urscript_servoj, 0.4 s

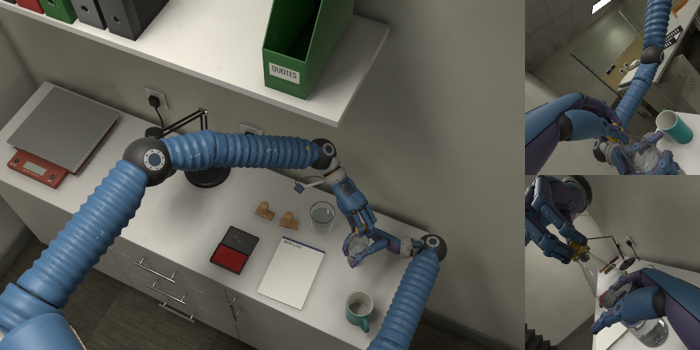R joints 42 22 -19 49 112 -109 -8, 725 -265 162, -81 57 -11, 58 81 -2, 31, tips 15 14 147, 24 65 141, 6 55 140, -10 68 136. L joints 99 -2 -129 57 12 59 72, 761 -259 272, -16 -38 -91, 43 81 -40, 18, tips 20 -35 145, 24 -65 142, 5 -71 144, -11 -56 135. Torso joints 466. Camera 15 -432 1741, 46 28 -84, 45 -89 -5
servoj([0.7262, 0.3916, -0.3265, 0.8549, 1.9506, -1.8943, -0.1437]) # right
rq_move(188) # right
set_thumb([0.015, 0.014, 0.147]) # right
set_index([0.024, 0.065, 0.141]) # right
set_middle([0.006, 0.055, 0.140]) # right
set_ring([-0.010, 0.068, 0.136]) # right
servoj([1.7208, -0.0337, -2.2551, 0.9917, 0.2093, 1.0286, 1.2612]) # left
rq_move(215) # left
set_thumb([0.020, -0.035, 0.145]) # left
set_index([0.024, -0.065, 0.142]) # left
set_middle([0.005, -0.071, 0.144]) # left
set_ring([-0.011, -0.056, 0.135]) # left
set_torso([0.466])

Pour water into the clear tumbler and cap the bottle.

servoj([0.7287, 0.3913, -0.3307, 0.8537, 1.9473, -1.9020, -0.1518]) # right
rq_move(220) # right
set_thumb([0.016, 0.040, 0.146]) # right
set_index([0.021, 0.044, 0.135]) # right
set_middle([0.006, 0.049, 0.138]) # right
set_ring([-0.010, 0.067, 0.136]) # right
servoj([1.7203, -0.0353, -2.2545, 0.9862, 0.2070, 1.0409, 1.2583]) # left
rq_move(248) # left
set_thumb([0.017, -0.064, 0.139]) # left
set_index([0.021, -0.046, 0.135]) # left
set_middle([0.006, -0.054, 0.137]) # left
set_ring([-0.010, -0.055, 0.136]) # left
